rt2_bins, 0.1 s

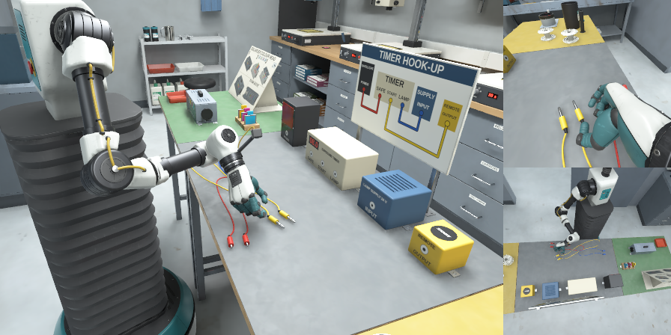R 302 -528 34, 51 -35 -79, -67 -74 -10, 19, tips 17 23 106, 17 71 107, 6 43 74, -10 40 66, -22 39 59. Base. Camera -202 -1123 567, 54 71 -46, 80 -60 1

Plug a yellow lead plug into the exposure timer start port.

0 130 124 125 130 137 121 204 128 128 128 128 128 128 128 128 128 128 128 128 128 128 128 128 128 128
